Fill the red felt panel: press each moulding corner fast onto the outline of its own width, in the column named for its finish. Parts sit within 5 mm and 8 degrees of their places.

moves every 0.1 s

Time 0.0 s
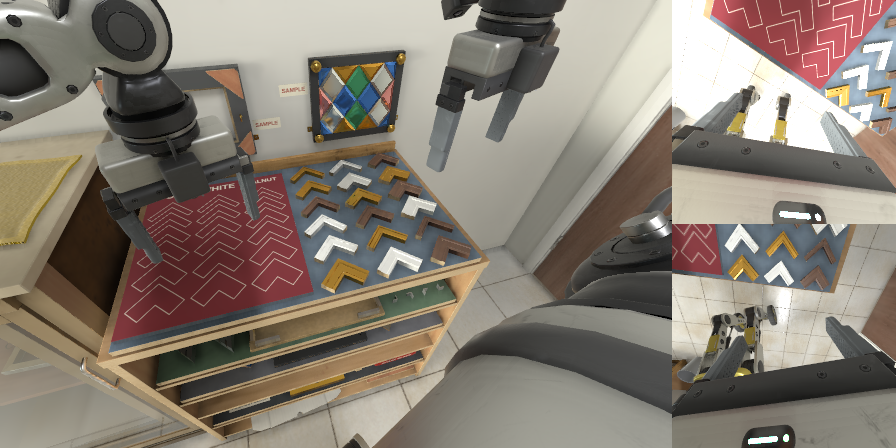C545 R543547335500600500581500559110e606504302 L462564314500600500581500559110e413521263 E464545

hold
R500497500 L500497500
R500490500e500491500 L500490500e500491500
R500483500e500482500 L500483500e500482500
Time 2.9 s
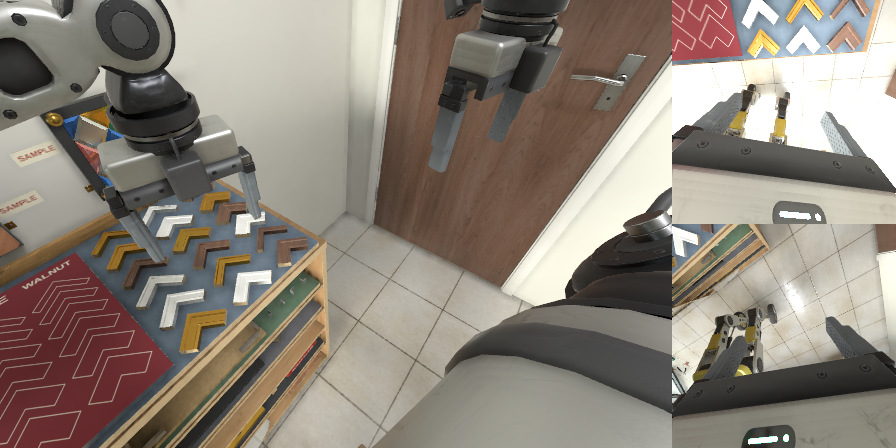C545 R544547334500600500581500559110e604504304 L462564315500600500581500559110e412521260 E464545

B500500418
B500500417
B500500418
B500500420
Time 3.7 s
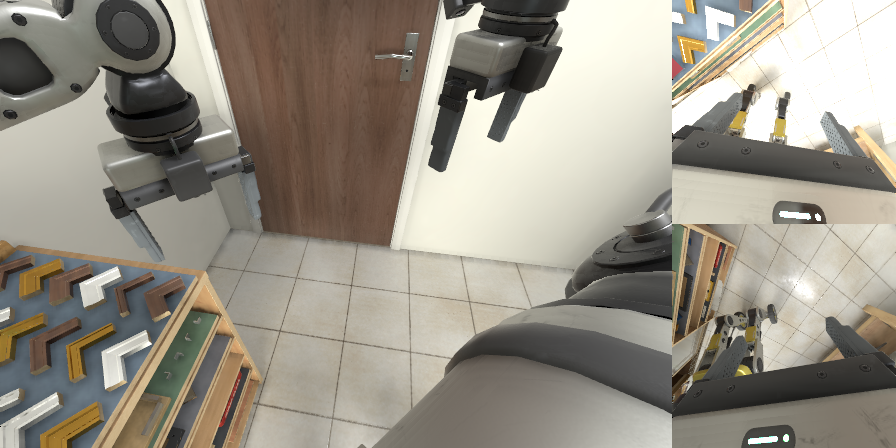C545 R544547334500600500581500559110e605504304 L462564315500600500581500559110e412521261 E464545

B500500436
L499500499 B500500441
B500500446
R499500500 B500500451
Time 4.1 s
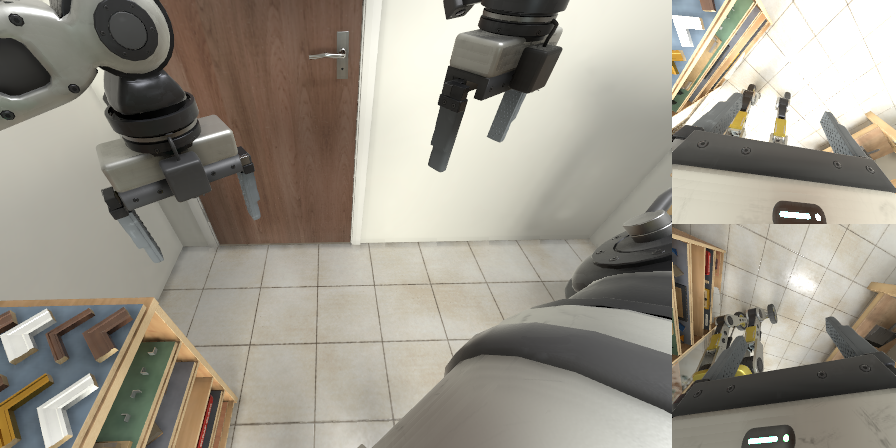C545 R544547334500600500581500559110e607504301 L462564314500600500581500559110e413521263 E464545

B500500458
B500500464
B500500471
B500500478
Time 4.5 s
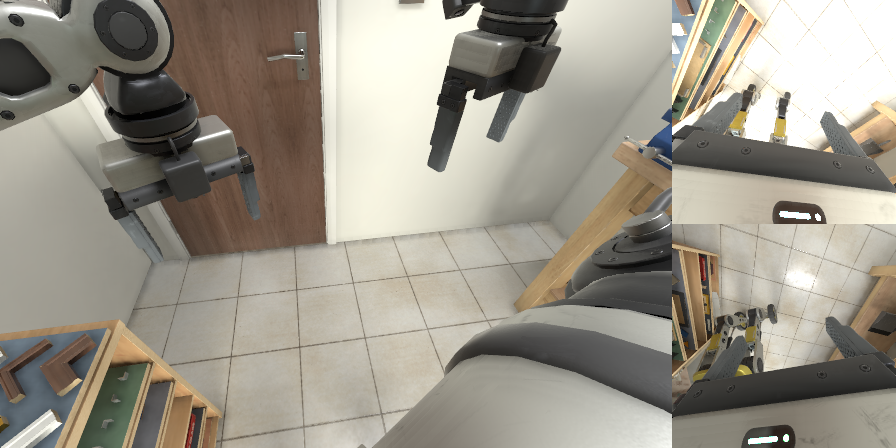C545 R543547335500600500581500559110e606504302 L462564314500600500581500559110e413521262 E464545

B500500485
R499500501 L499500500 B500500492
B503500498
B513500500
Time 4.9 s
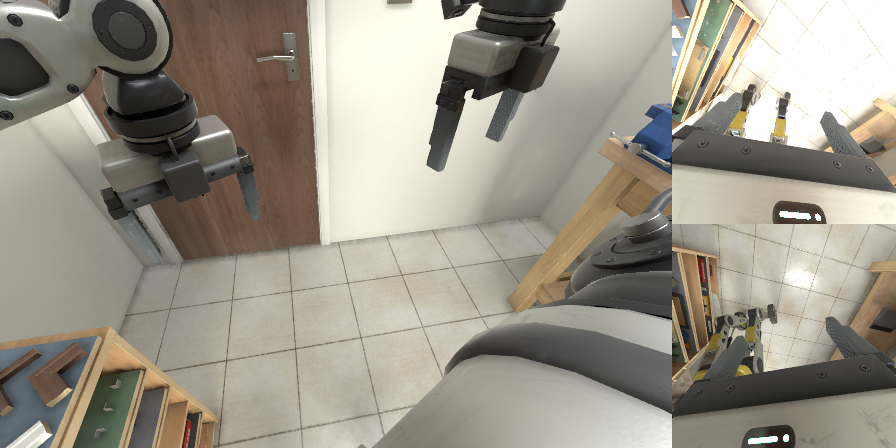C545 R543547335500600500581500559110e607504302 L462564314500600500581500559110e413521263 E464545

B526500500
B539500500
B550500500
B557500499
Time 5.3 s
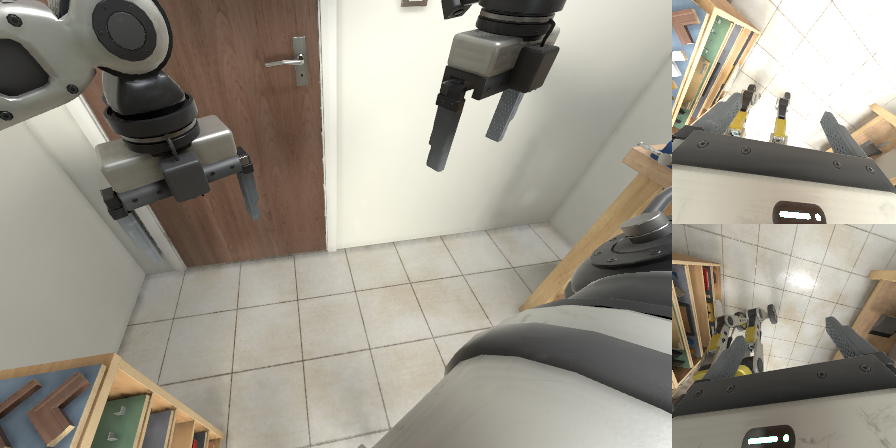C545 R543547335500600500581500559110e608504300 L462564314500600500581500559110e415521260 E464545

B561500499
B561500499
B558500499
B552500500
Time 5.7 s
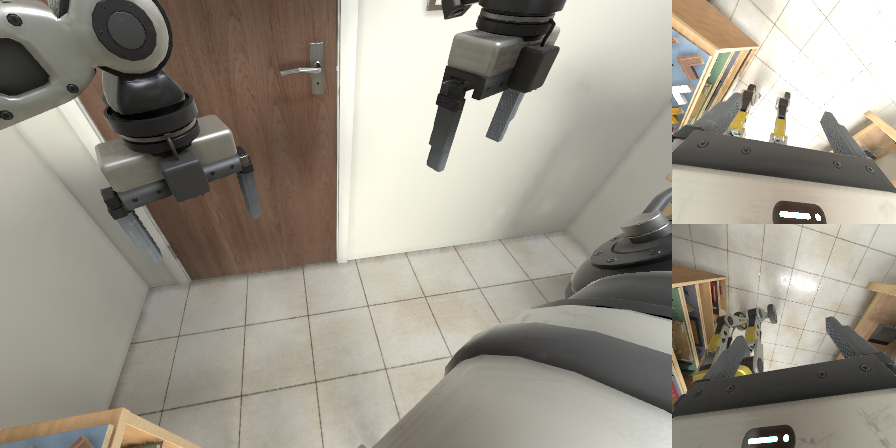C545 R543547335500600500581500559110e608504299 L462564314500600500581500559110e415521260 E464545

B544500500
B532500500
B519500500
B506500502
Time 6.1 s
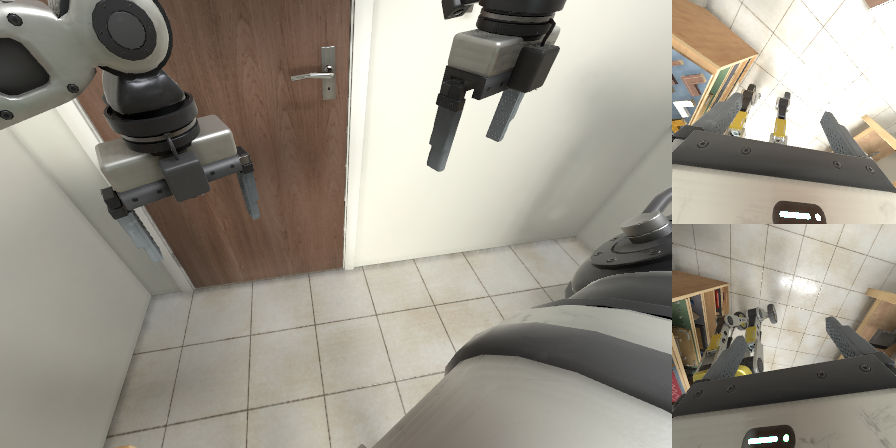C545 R543547335500600500581500559110e607504301 L462564314500600500581500559110e413521262 E464545

R501499498 B500500511
B498500526
L498500500 B500500542
R498500501 B500500554
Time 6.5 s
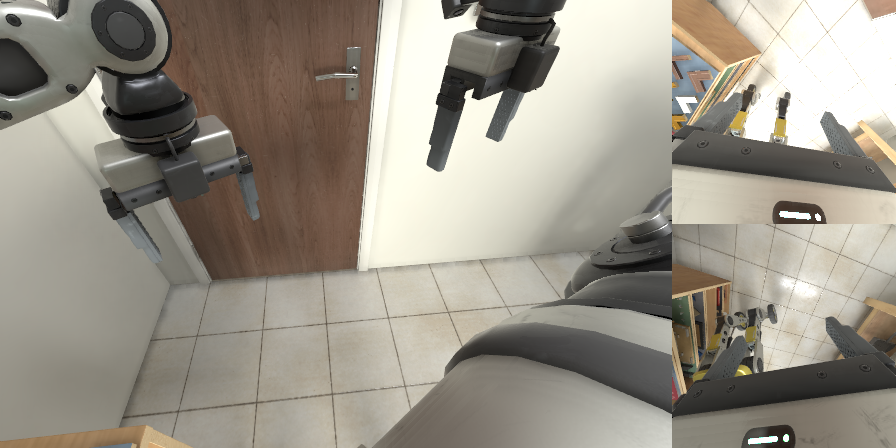C545 R543547335500600500581500559110e608504300 L462564314500600500581500559110e414521265 E464545

B501500563
R499500500 L500500499 B501500568
B500500568
B500500563
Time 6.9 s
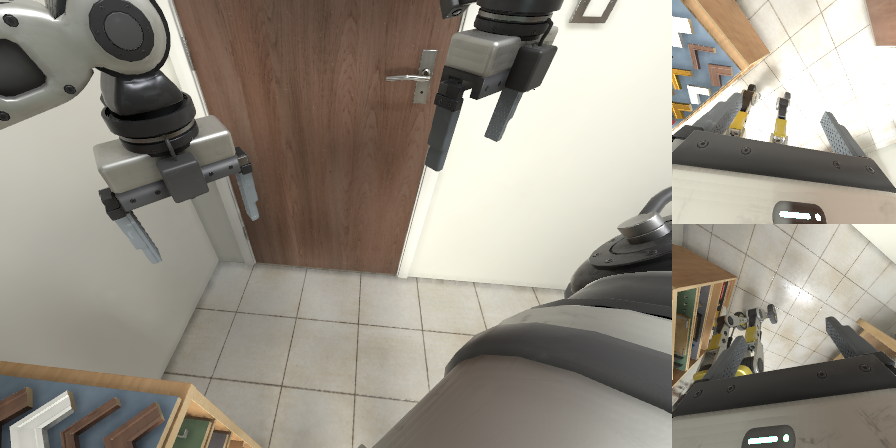C545 R543547335500600500581500559110e608504300 L462564314500600500581500559110e414521265 E464545

B500500554
B500500542
R501500500 B500500527
hold
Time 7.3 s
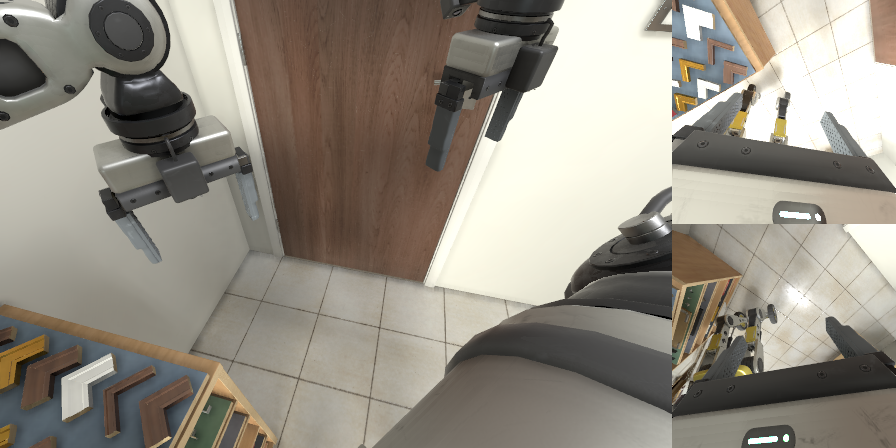C545 R543547335500600500581500559110e607504302 L462564314500600500581500559110e413521263 E464545

R502500499 L501500501
hold
R500500500 L501500500
hold
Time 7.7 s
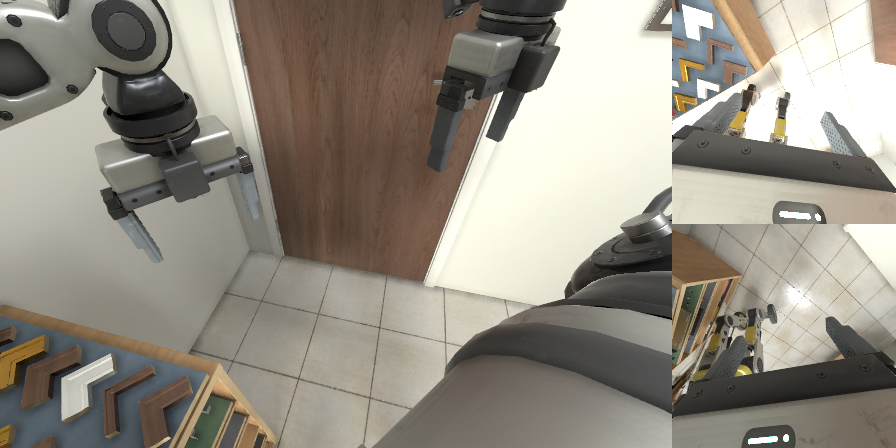C545 R543547335500600500581500559110e606504302 L462564314500600500581500559110e413521263 E464545

hold
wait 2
L499500500
L496501500
L491501500
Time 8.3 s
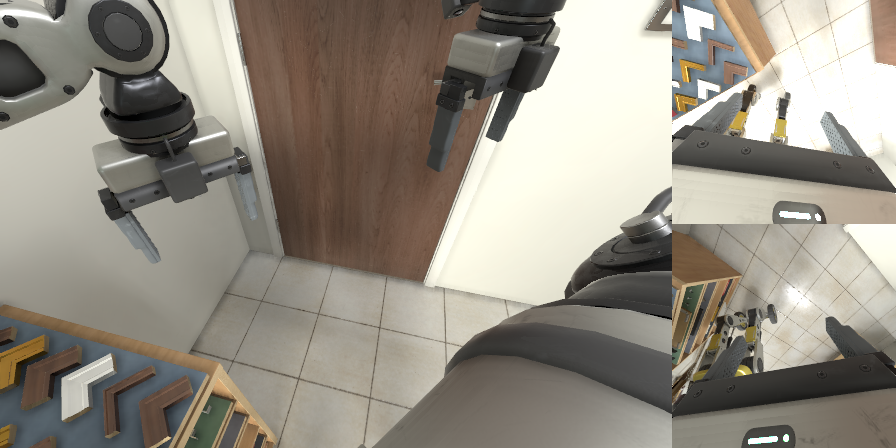C545 R543547335500600500581500559110e606504302 L461564314500600500581500559110e413521262 E464545

L486502499500500499500
L481503498
L477504497501500499500
L474505496
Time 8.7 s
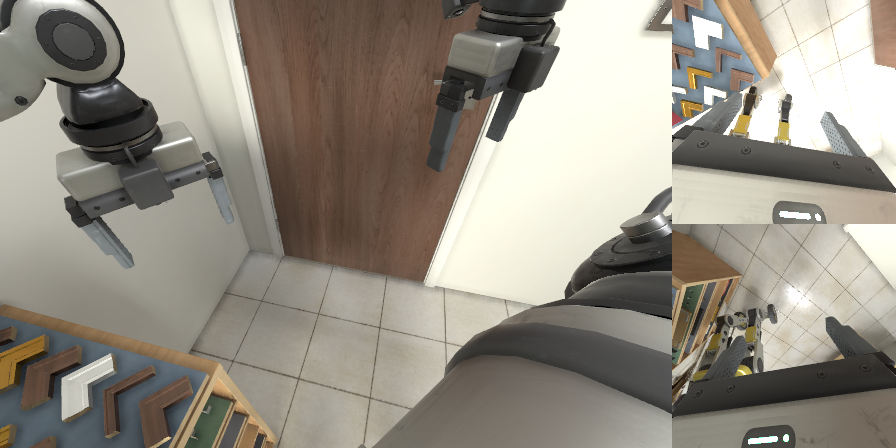C545 R543547335500600500581500559110e606504302 L452565313501600501581498559110e407523259 E464545

L470505495500501498500e481502483
L465506493e479501479
L462508490501500499500e477504475
L459509487501500498500e476506471
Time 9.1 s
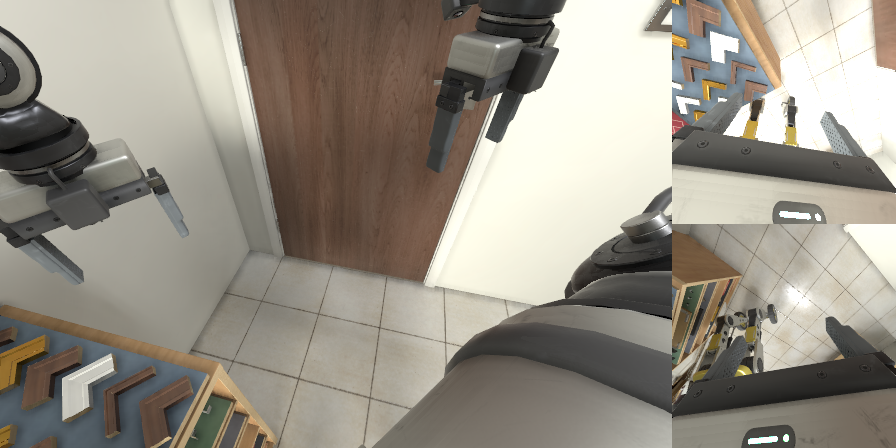C545 R543547335500600500581500559110e606504302 L436569310504600502581496558110e398525249 E464545

L457509484501500498500e477505469
L455510480e478506466
L454511477501501499500e479507463
L454512473e480505457
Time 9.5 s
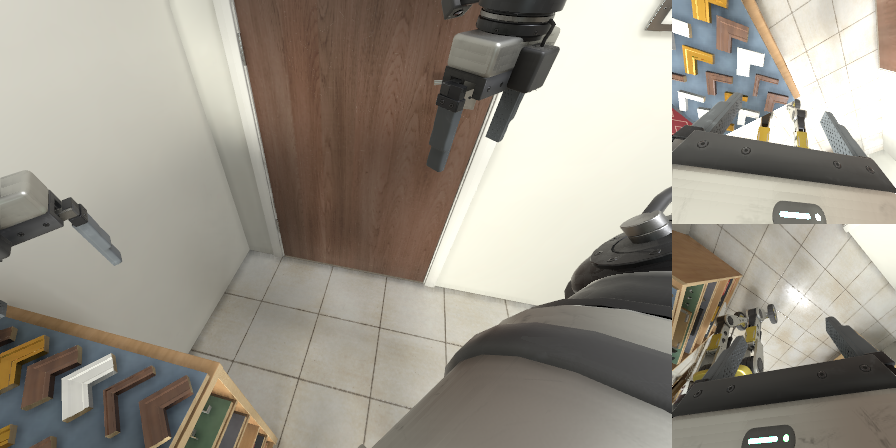C545 R543547335500600500581500559110e606504302 L416573300506600503582493557110e388528234 E464545

L454513468501500499500e482505454
L455514464e486506452
L456514460e489505451
L458513456500501500500e493505449
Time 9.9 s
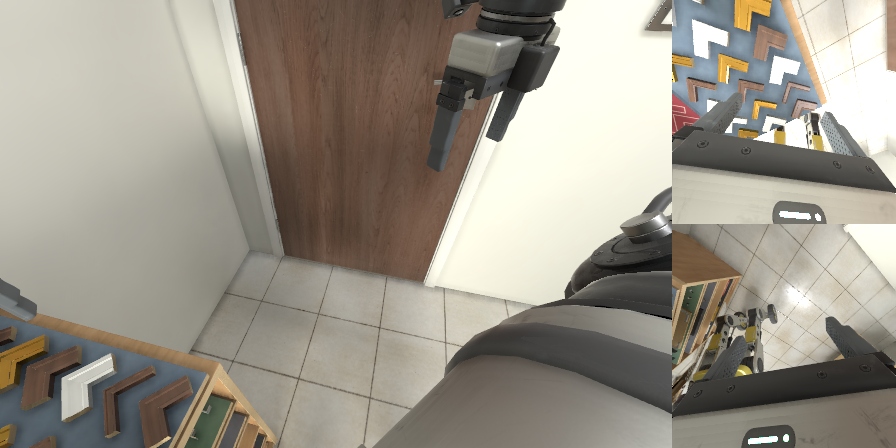C545 R543547335500600500581500559110e606504302 L397579284507600504582492557110e382530213 E464545

L462513452e496503446
L465513450
L469512448501500500500
L472511445
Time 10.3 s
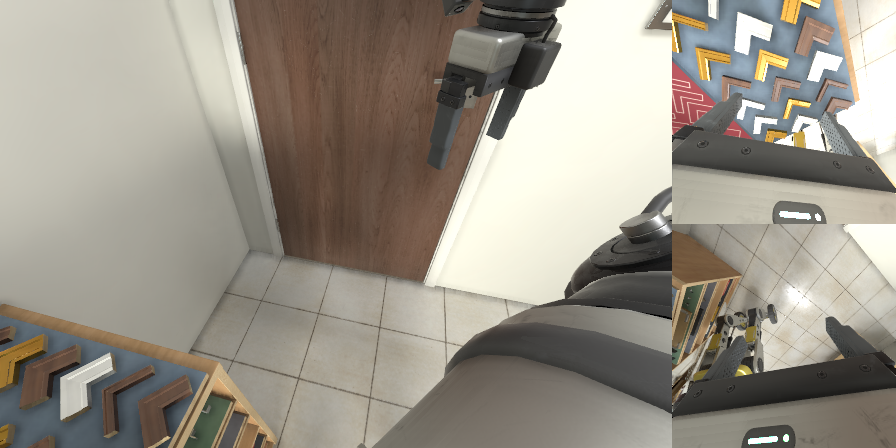C545 R543546335500600500581500559110e606504302 L382584261507600505582491556110e382530189 E464545

L477511443500501501500
L481510444
L485508444499501501500
L490507444
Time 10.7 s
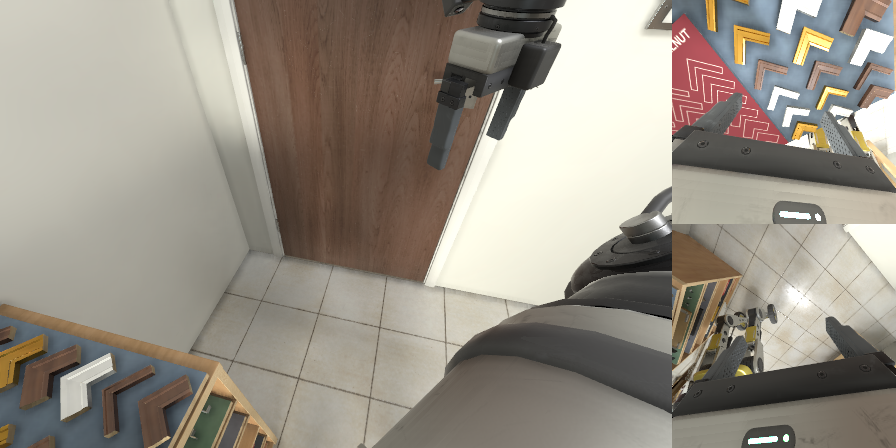C545 R543546335500600500581500559110e606504302 L374588236506600505583492555110e390530167 E464545

L494506446499500501500
L497505448499500502500
L500503451498501502500
L503502454
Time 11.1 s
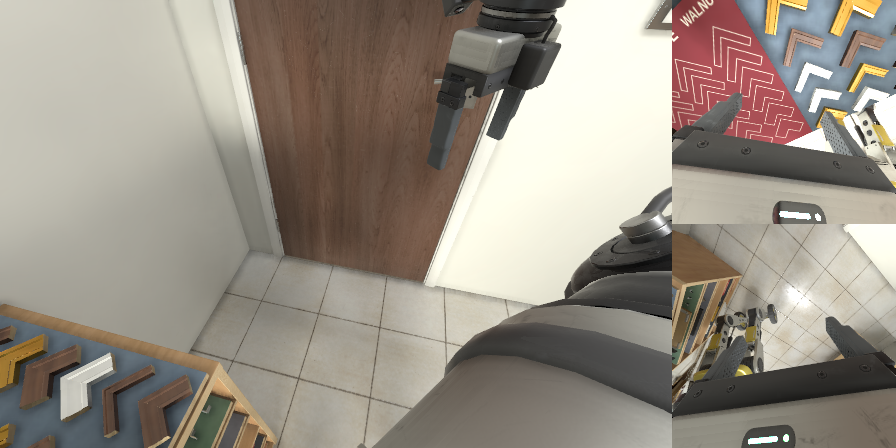C545 R543546335500600500581500559110e606504302 L373590214504600504584495554110e402526150 E464545

L505501457499500501500
L506501460499500501500
L507500463499501501500
L508499467499501501500
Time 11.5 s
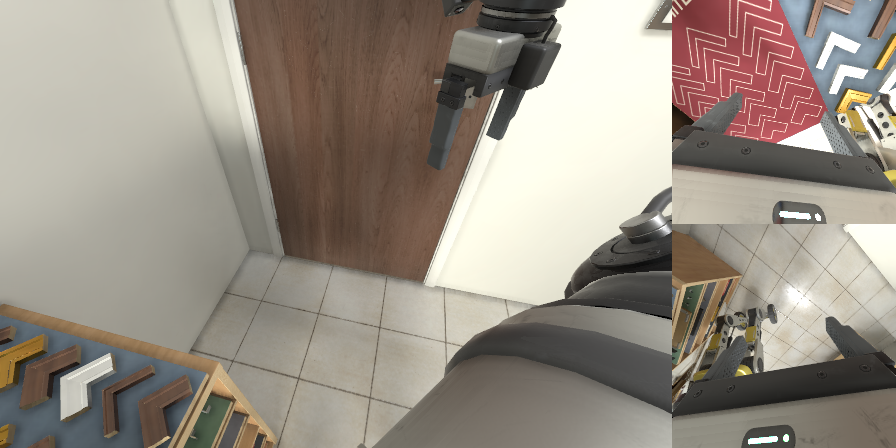C545 R543546335500600500581500559110e606504302 L376590196502600503584497554110e416522139 E464545

L508499472498500501500
L508499476498500501500
L507499479
L507499482
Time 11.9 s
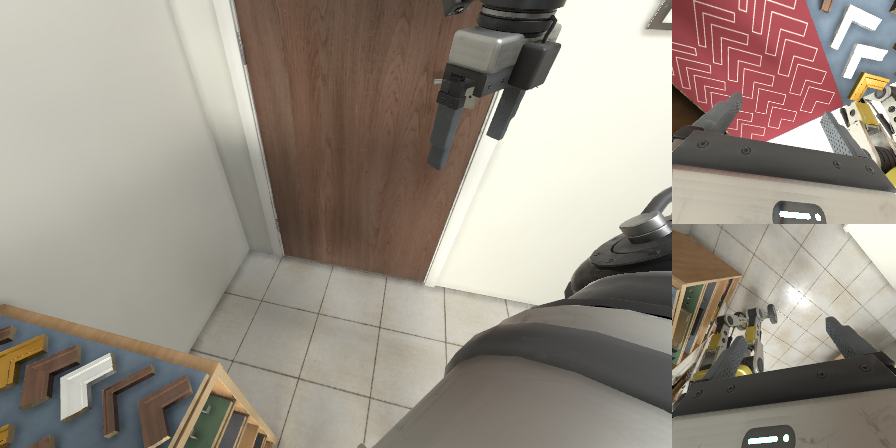C545 R543546335500600500581500559110e606504302 L379590187501600501584499554110e426519134 E464545

L506499486499501501500
L504499490
L503499494
L502500497
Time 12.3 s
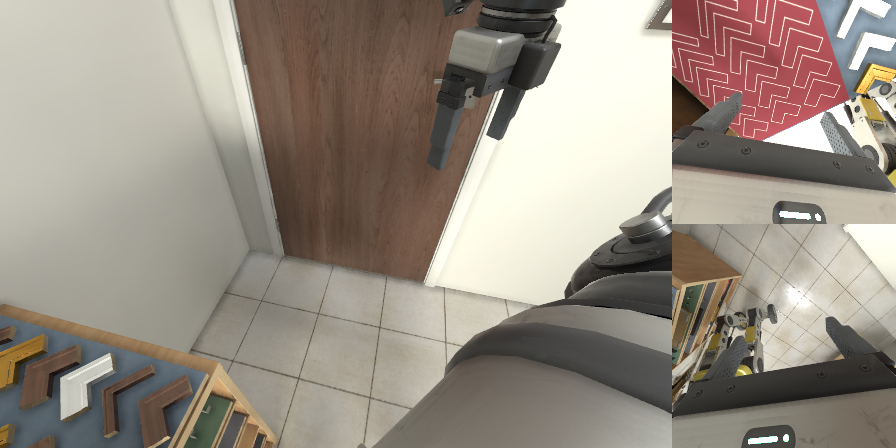C545 R543546335500600500581500559110e606504302 L381589182500600500585500553110e431518132 E464545

hold
hold
hold
E511500
E535499
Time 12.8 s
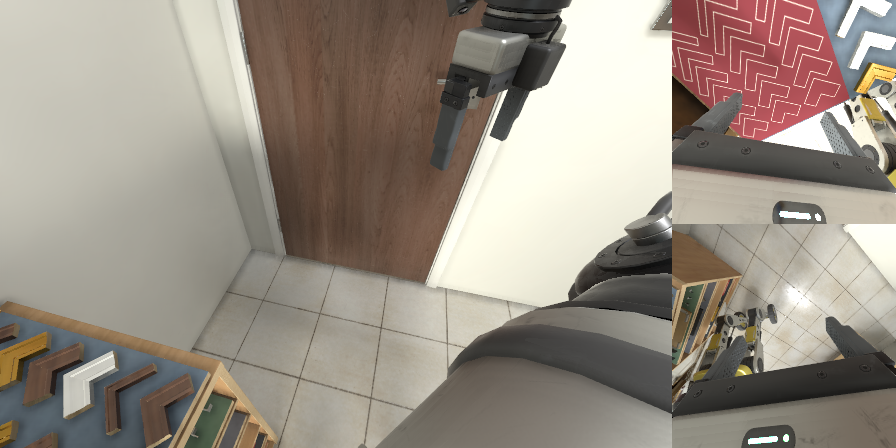C545 R544546334500600500581500558110e607504301 L381589183500600500585500552110e430518133 E465545

E567498
E599497
E625497
E642497
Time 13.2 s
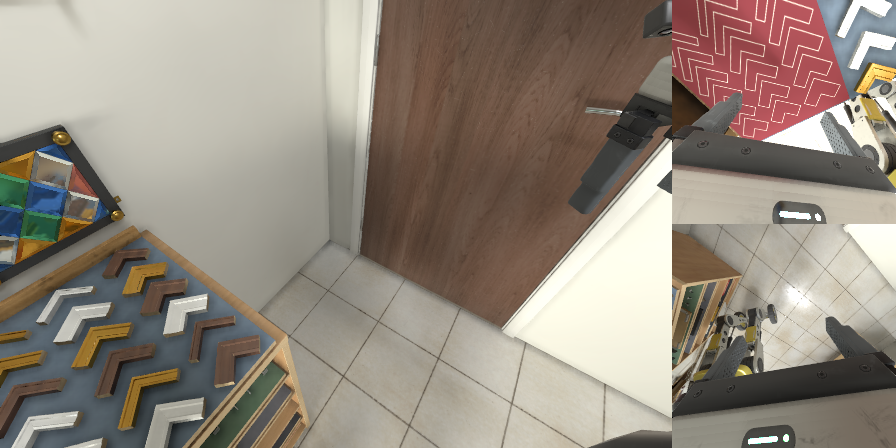C544 R584546306500600500598500517110e626504249 L372590240500600500599500510110e394518173 E490544

E648496
E643496
E627497
E601498
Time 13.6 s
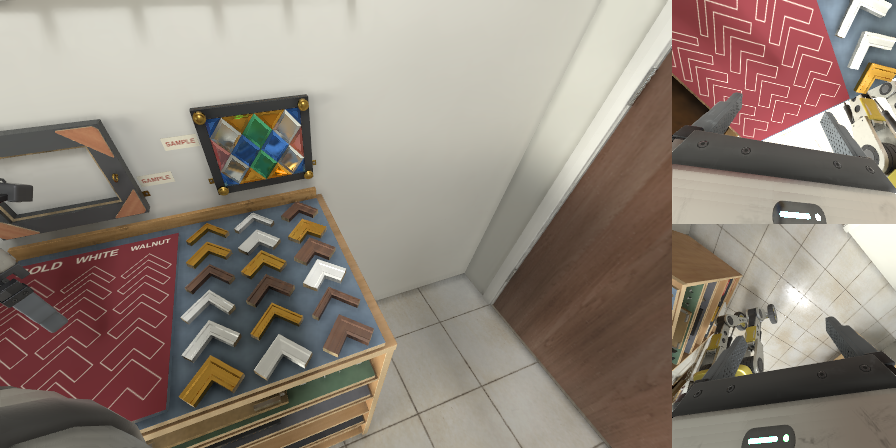C543 R611547246500600500591500458110e613504175 L399590313500600500588500452110e380518245 E525543

E568498
hold
hold
hold
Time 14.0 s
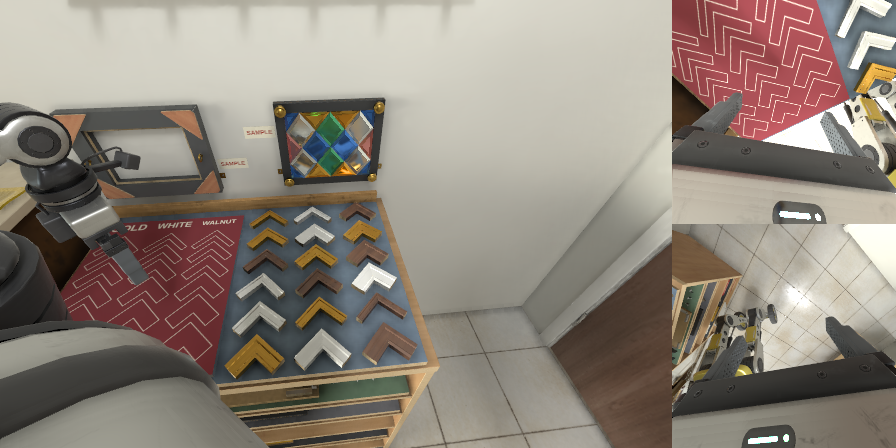C543 R612547227500600500582500443110e602504156 L415590329500600500578500437110e384519266 E535543

hold
hold
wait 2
L508500505
L518500510
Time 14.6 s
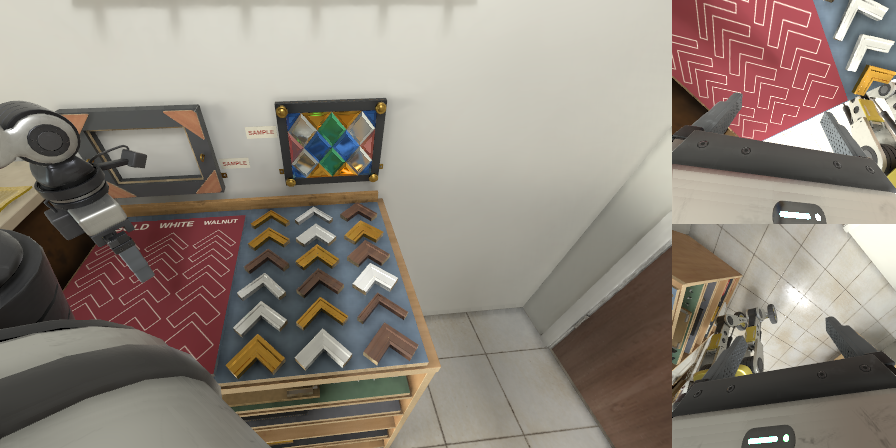C543 R612547226500600500582500443110e602504156 L417590331500600500578500437110e384519268 E535543

L528501514e500509527
L535501518501499499474
L541501522
L544502524501500499500
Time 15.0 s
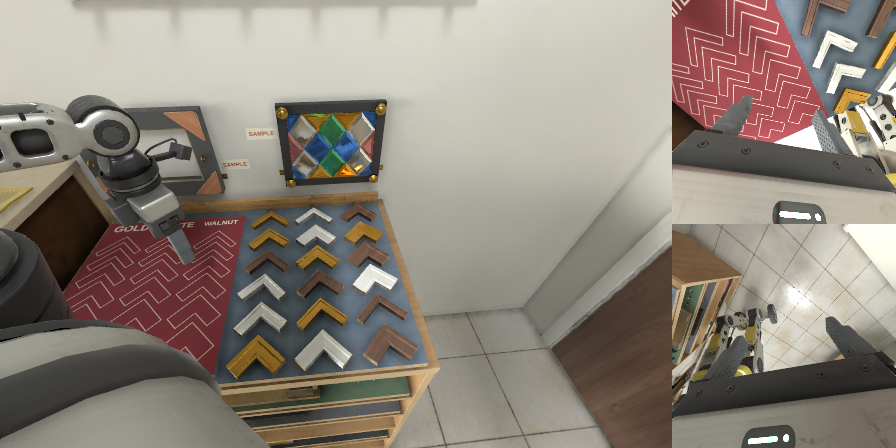C543 R612547226500600500582500443110e602505156 L434591339501600501578500438084e385523283 E535543

L546503524501500499500
L546504524
L546504524502499499500
L546505524
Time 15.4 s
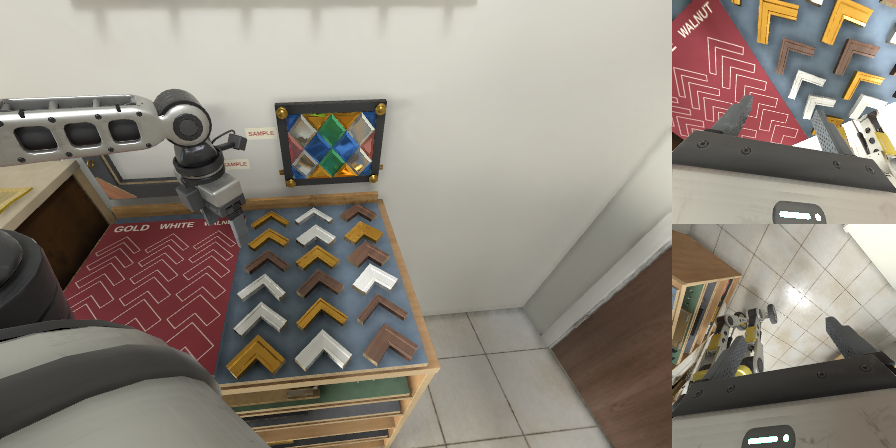C543 R612547226500600500582500443110e601505156 L454593350502600503579500438084e393527304 E535543

L545506525501500499500
L545507525501500498500
L545507524502500498500
L546508524
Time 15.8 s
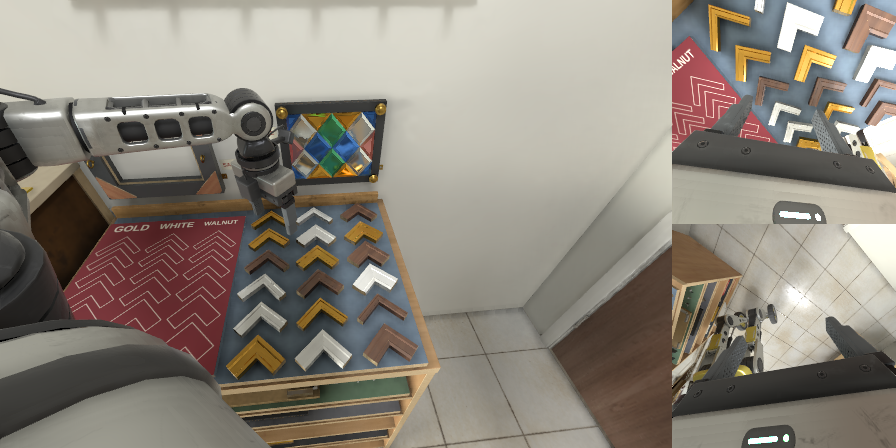C543 R612547226500600500582500443110e602505156 L474596361504600504579500438084e407533321 E535543

L545510524502499499500e538508529
L544511524
L544511524502500499500
L544514523
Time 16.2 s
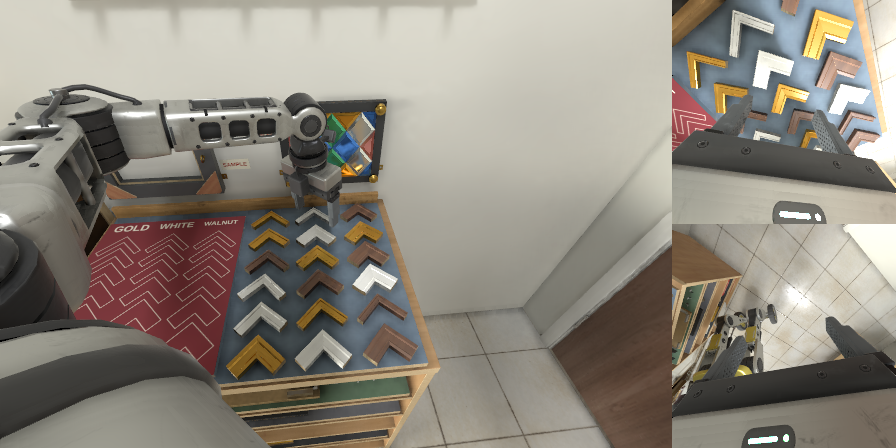C543 R612547226500600500582500443110e601505156 L494601371504600506579500439084e425537333 E535543

L544516523501500499500
L543518523501499499500
L541522522502500499500
L538525521502500499500
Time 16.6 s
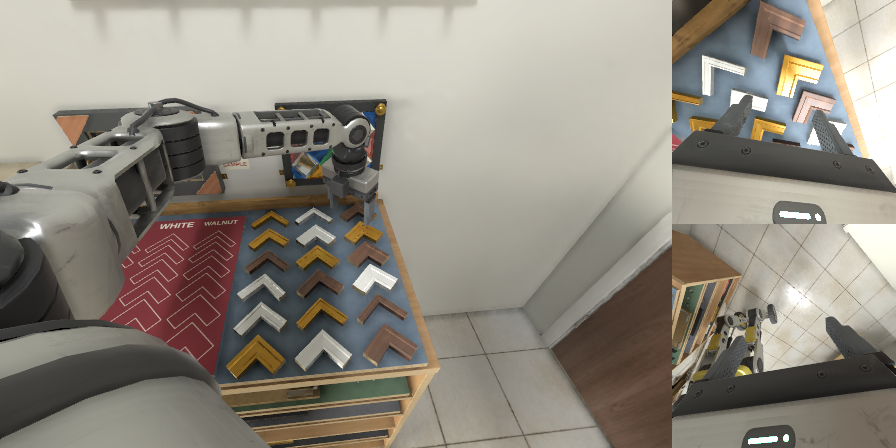C543 R612547226500600500582500443110e601505156 L512610381505600507580500439084e446543338 E535543

L532527517e542511501
L524527513501500499500e536510499
L514523509
L506518505
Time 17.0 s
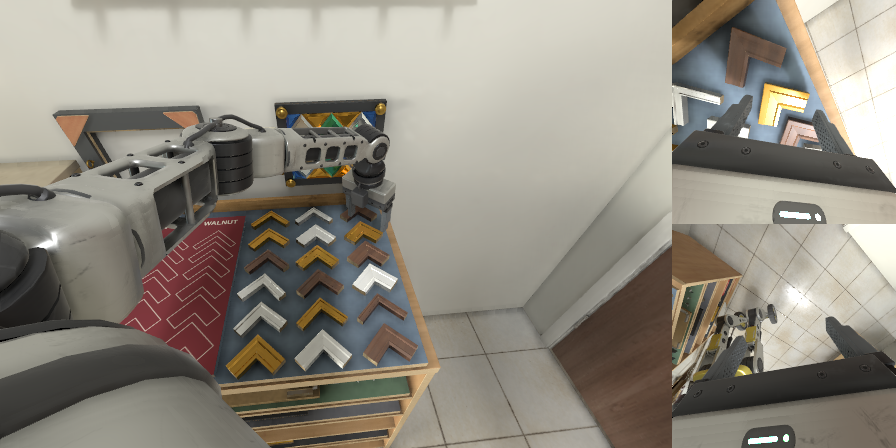C543 R612547226500600500582500443110e601505156 L521620386506600508580500440084e462548338 E535543

L502512502
L501506501
L500503500
hold
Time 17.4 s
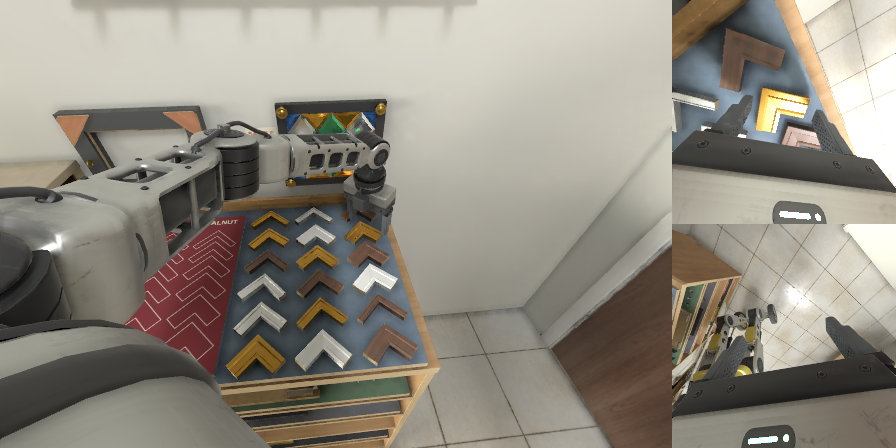C543 R612547226500600500582500443110e601505156 L522623386506599508580500440084e464550337 E535543

hold
hold
L500508500500501500500
L500515500
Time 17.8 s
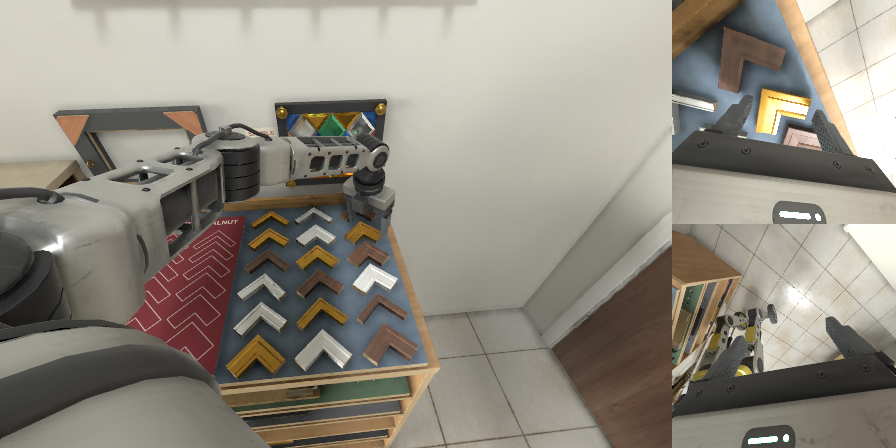C543 R612547226500600500582500443110e602505156 L522625386506599508579500439084e465550337 E535543

L500516499500501500500
L500511500
L500506500
hold
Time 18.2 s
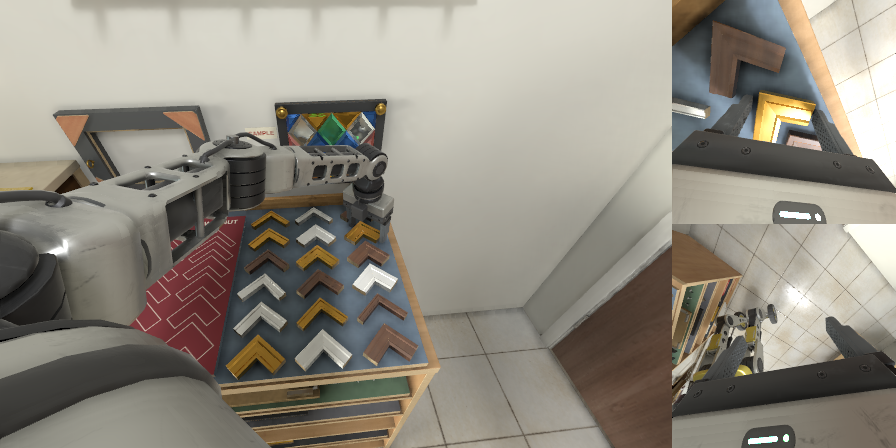C543 R612547226500600500582500443110e601505156 L522629386507599508579500438084e466553336 E535543

hold
L500500500500500500477
hold
hold
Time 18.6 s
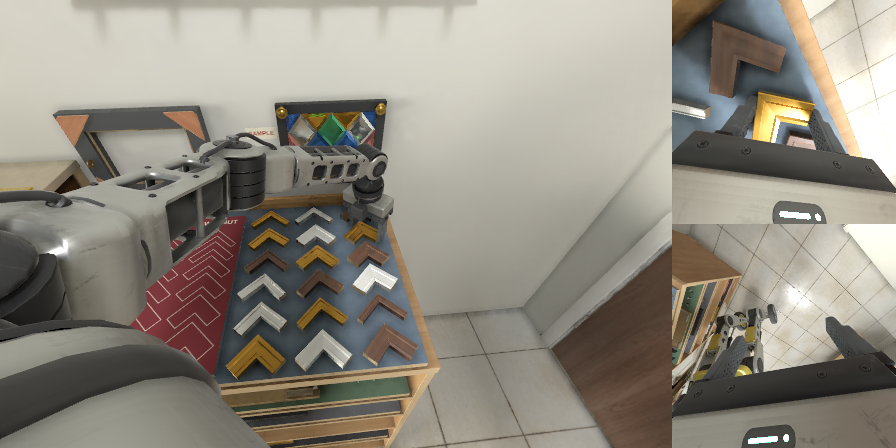C543 R612547226500600500582500443110e602505156 L522629386507599508579500438071e466553336 E535543

hold
L500498499
L499489499
L496479498
L488472494
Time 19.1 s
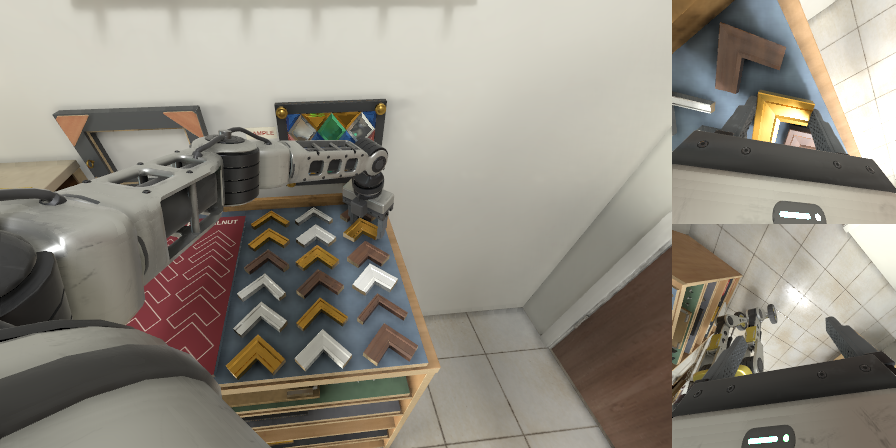C543 R612547226500600500582500443110e601505156 L521626386507599508579500438071e463551337 E535543

L478470489
L467477482e451483501
L458488476
L453496474
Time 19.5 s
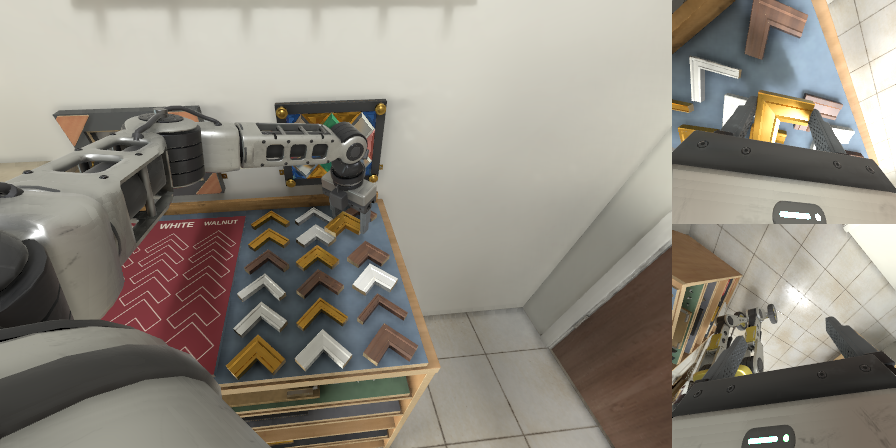C543 R612547226500600500582500443110e602505156 L508615378507599509579500438071e443544338 E535543

L452500474
L452501474
L452501473
L452500473
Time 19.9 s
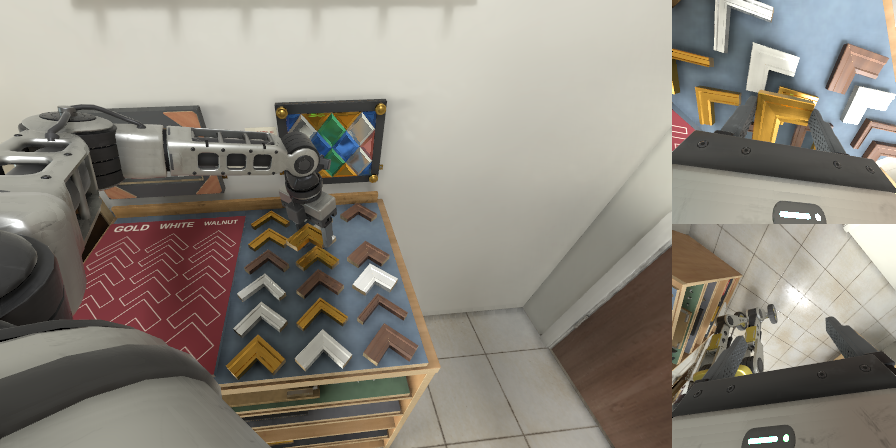C543 R612547226500600500582500443110e602505156 L487615366507599509579500438071e421541330 E535543

L452500474
L452500474499501500500
L452501474
L452500474
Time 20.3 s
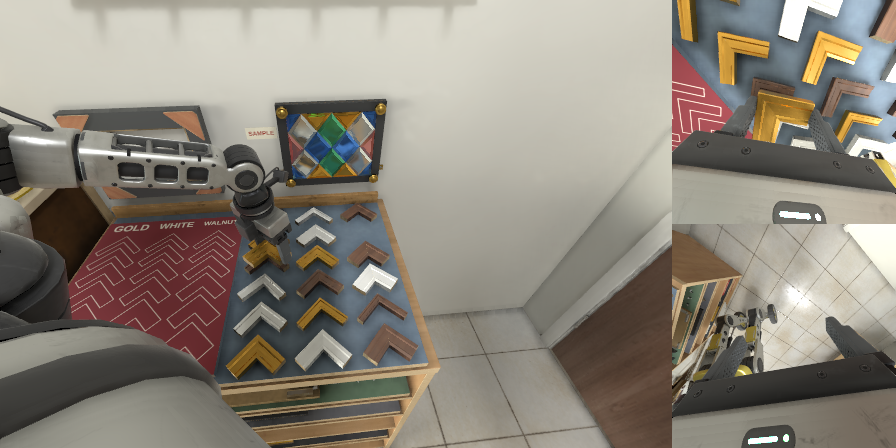C543 R612547226500600500582500443110e602505156 L465615355507599508578500438071e403534317 E535543

L452500474
L452500473
L452500474e477479460
L453500474e481480459
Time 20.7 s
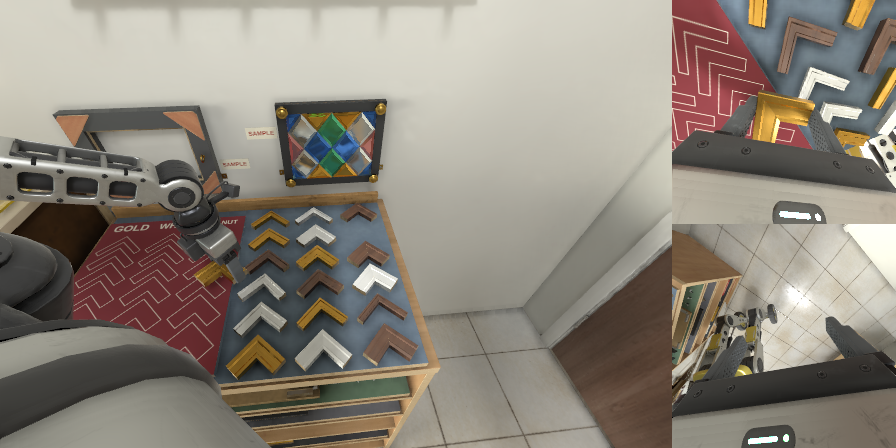C543 R612547226500600500582500443110e602505156 L444615343507599508578500438071e391524300 E535543

L453500474500501500500e485479459
L452500474e489478460
L452500474
L452501473
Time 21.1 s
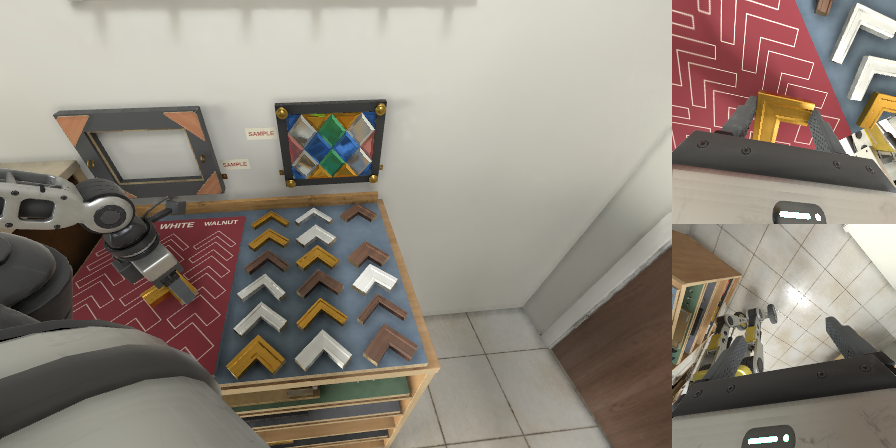C543 R612548226500600500582500443110e602505156 L423615332507599508578499437071e386515282 E535543

L452500474500500501500
L452500474e500486466
L452500474e501492468
L453500474e501495468
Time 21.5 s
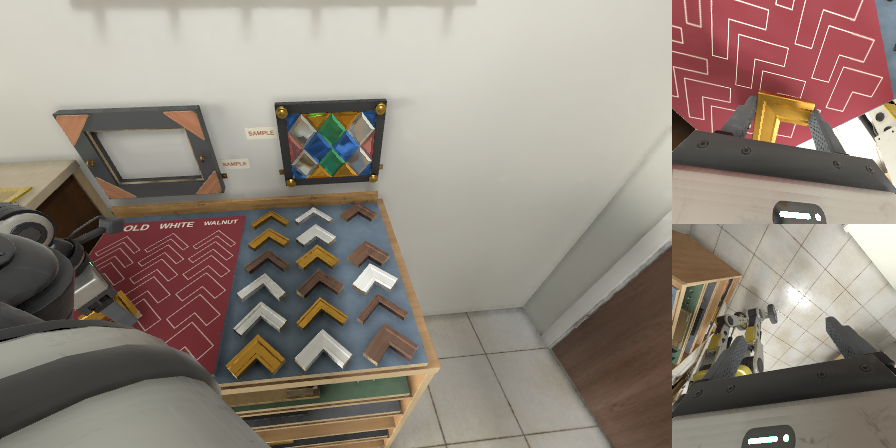C543 R612547226500600500582500443110e602505156 L402615320507599508578500437071e386508267 E535543

L454500475e501499470
L459504478
L465508481
L475510486
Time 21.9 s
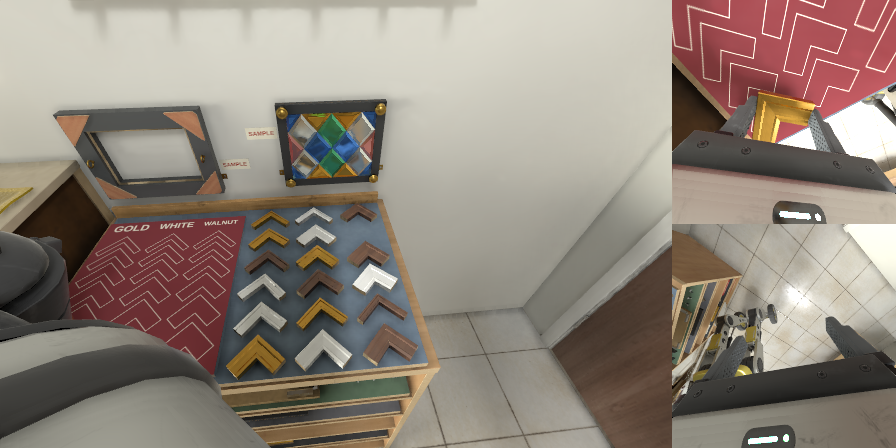C543 R612547226500600500582500443110e602505156 L384617310507599508578500437071e386510256 E535543

L485511491
L493509496
L497506499
hold
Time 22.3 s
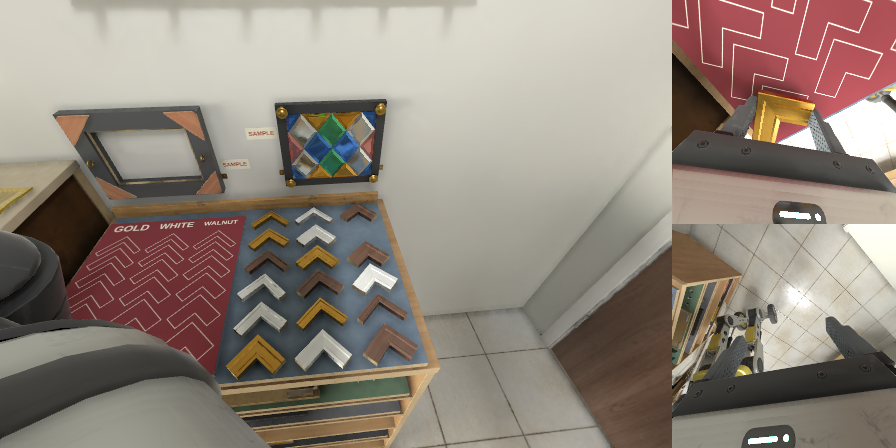C543 R612547226500600500582500443110e602505156 L380621308507599508578500437071e386513256 E535543

hold
hold
L500506500
L500513500500501500500
